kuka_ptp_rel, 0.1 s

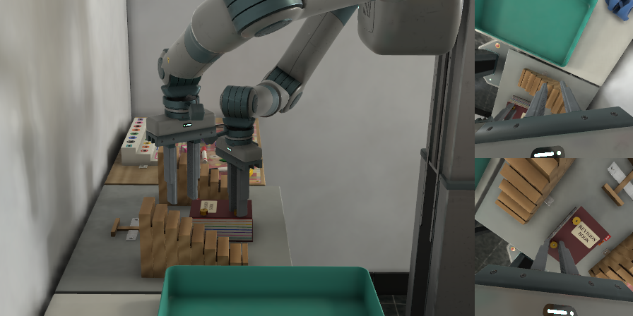R joints 29 8 -68 101 30 -103 41, 406 50 81, 0 0 -100, 52 -85 0, 24. L joints 89 48 -120 113 75 -62 -169, 519 274 211, 1 0 -100, 85 53 0, 34. Torso joints 904. Base. Camera 427 1567 760, -1 -94 -34, -100 1 1

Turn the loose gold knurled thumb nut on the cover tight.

R: PTP_REL {A1 -1.63, A2 -0.84, A3 2.08, A4 -0.12, A5 -2.00, A6 -0.88, A7 5.67}
R: GRIP(14.5)
